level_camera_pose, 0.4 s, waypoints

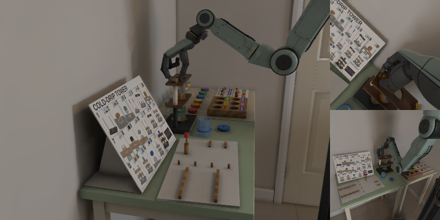R 40 285 1344, 0 100 -1, -100 0 7, 18, tips 17 37 148, 32 74 149, 7 74 149, -13 49 72. Base. Camera 529, 0 30 95, 100 1 0
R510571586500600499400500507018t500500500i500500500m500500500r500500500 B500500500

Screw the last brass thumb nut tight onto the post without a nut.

R509571586500600500421500561003t507528490i497487495m500489495r500501497
